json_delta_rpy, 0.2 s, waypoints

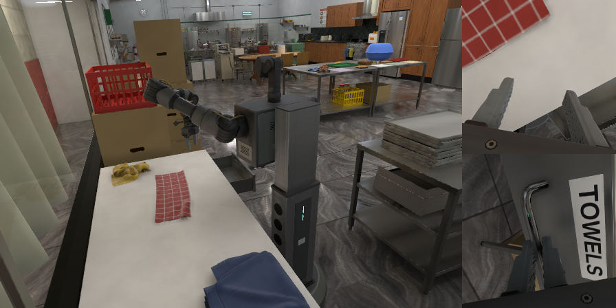R 472 -117 705, 16 80 -57, 11 56 82, 10. L 454 281 991, 0 0 -100, 53 -85 0, 59. Base. Camera -1026 860 1604, 80 -45 -40, -51 -86 -5

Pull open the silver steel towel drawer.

{"right": {"position": {"x": -0.3, "y": -8.1, "z": 1.8}, "rotation": {"roll": 0.1, "pitch": 0.2, "yaw": -0.2}, "grip": 0.00}, "left": {"position": {"x": -0.2, "y": 0.2, "z": 0.0}}}
